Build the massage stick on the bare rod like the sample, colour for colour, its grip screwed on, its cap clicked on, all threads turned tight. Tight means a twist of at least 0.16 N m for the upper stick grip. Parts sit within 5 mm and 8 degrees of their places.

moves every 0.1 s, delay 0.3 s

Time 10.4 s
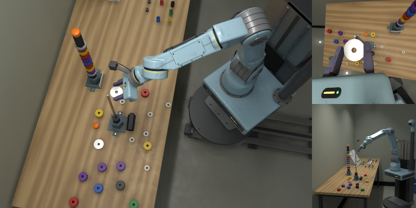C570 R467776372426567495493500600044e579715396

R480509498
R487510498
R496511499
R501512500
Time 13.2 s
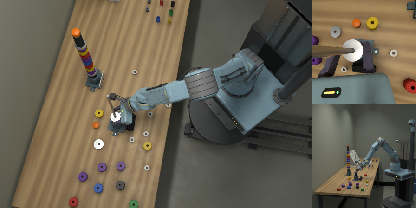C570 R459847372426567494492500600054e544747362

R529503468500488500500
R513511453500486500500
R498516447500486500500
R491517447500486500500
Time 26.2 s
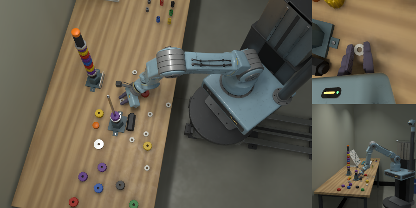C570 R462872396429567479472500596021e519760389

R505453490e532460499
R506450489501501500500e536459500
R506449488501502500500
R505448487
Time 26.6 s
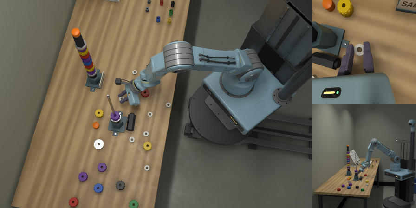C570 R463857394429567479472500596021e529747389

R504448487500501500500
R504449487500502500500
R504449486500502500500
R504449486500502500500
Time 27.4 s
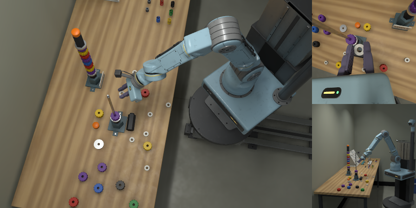C570 R467812382428567483477500597021e563720396

R497451482500501500500
R493454481500501500500
R491463481
R491474486e500501496
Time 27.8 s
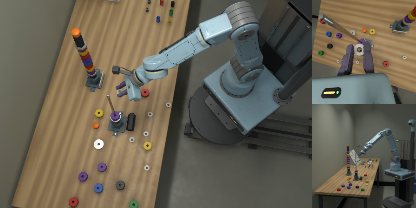C570 R467790375427567485479500598021e572716404

R494487492e499501494
Re499501497
R499499500
hold
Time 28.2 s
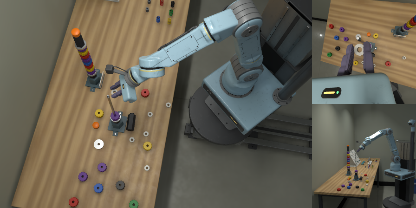C570 R464778369427567485480500598021e573716404

hold
R493500499
R486501498
R485505498
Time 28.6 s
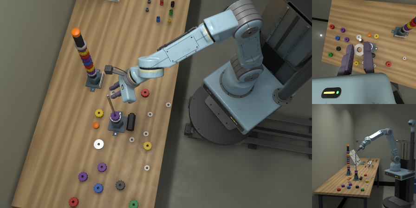C570 R463778369427567485480500598021e573716404

R488507498
R494510498
R498512499
R500514500
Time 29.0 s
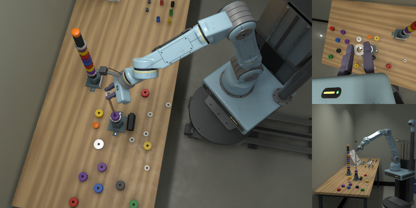C570 R458780368427567485480500598021e567718403

R500519501
R500531501500501500500
R500542500
R500549500
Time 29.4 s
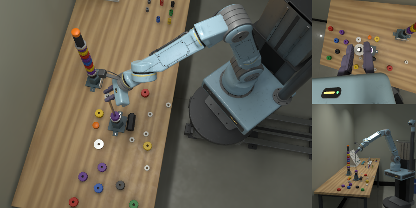C570 R457786368427567485480500598021e565719401

R500552500
R500553500
R500553500
R500553501500500500500e478525466
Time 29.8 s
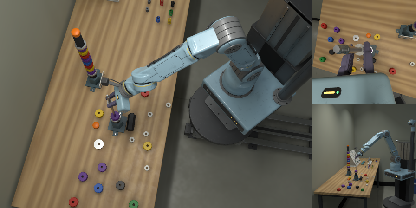C570 R457806368427567485480500598021e560724389

R501551501
R500543501
R500532500
R501522500
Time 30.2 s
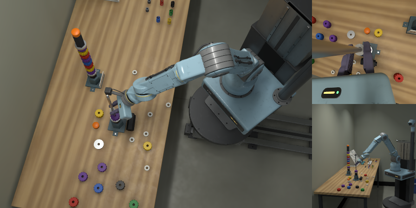C570 R458829368427567485480500598021e551734373

R501514500
R500507500
hold
hold
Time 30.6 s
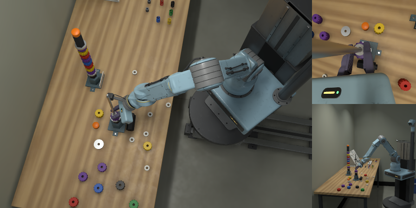C570 R458839368427567485480500598021e546741367

R499501502500500500511
R500500503
R506498504
R516496502500500500520
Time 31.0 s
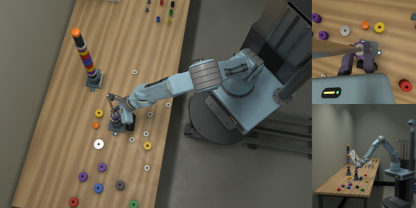C570 R458840368427567485480500598024e546742367

R527500494500496500500
R535506485500492500500
R537514476500489500500
R535522468500487500500e506507484
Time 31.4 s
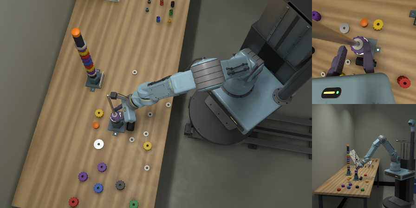C570 R464839368427567483478500598051e549739367

R533527465500487499500
R532528467500487500500
R531529469500486500500
R529530473500487500500
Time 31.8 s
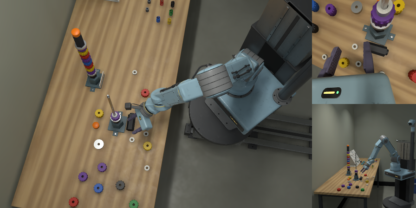C570 R480848356432567471461500592053e553742360

R521524481500490500500
R513517488500494500500
R506508495
R502502498500499499500
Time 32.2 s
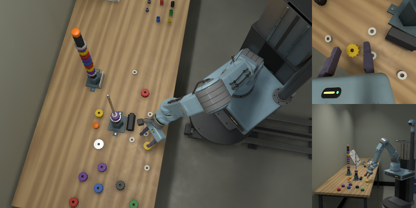C570 R492860345438567459445500583053e552750351

hold
R499500500500500500500
hold
hold
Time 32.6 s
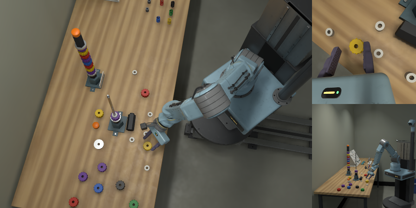C570 R493862343439567457443500582053e552751349

R496505498
R493511495
R494516495
R497518497
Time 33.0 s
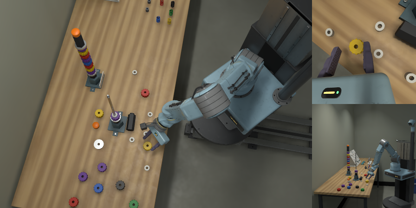C570 R493862343439567457443500582053e551752349

R499517499
R499514500
Re494506500
R500502500
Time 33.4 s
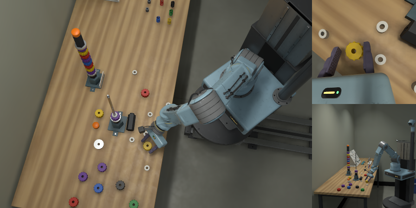C570 R491870341439567458443500582053e548760345

hold
R501501500500500500478
hold
R500500500
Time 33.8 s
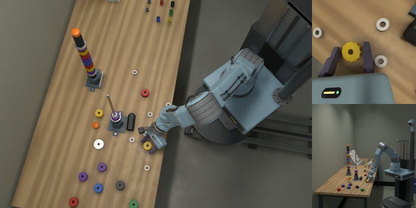C570 R491872341439567458443500582053e547761345

hold
hold
hold
R500498500
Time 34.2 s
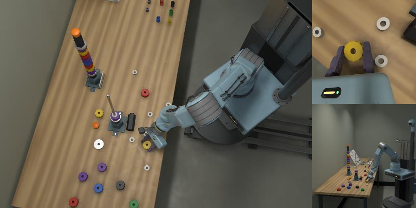C570 R491872341439567458443500582040e547761345

R500491500
R499482502
R495468507
R491457513
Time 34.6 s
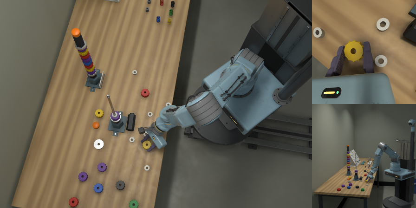C570 R491870341439567458443500582040e547760346

R489450517
R488450518500501500500
R487449519
R486449519
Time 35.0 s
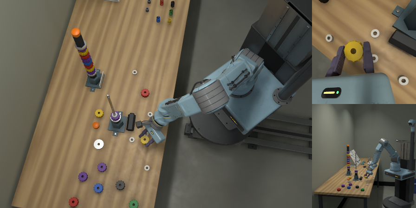C570 R488853346439567457443500582040e552745356

R486449519500501500500
R486449519
R486450518500501500500
R486452517
